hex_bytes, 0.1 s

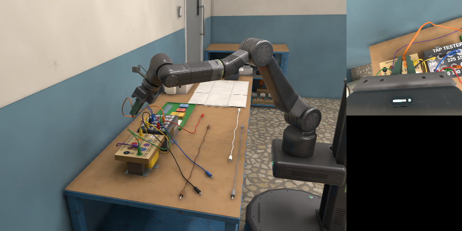R -167 417 1072, -54 83 13, 41 13 90, 11. Base. Camera 628, -1 38 93, 100 3 0

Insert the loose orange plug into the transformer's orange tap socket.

77D7E685D7F486574AFFE800800800
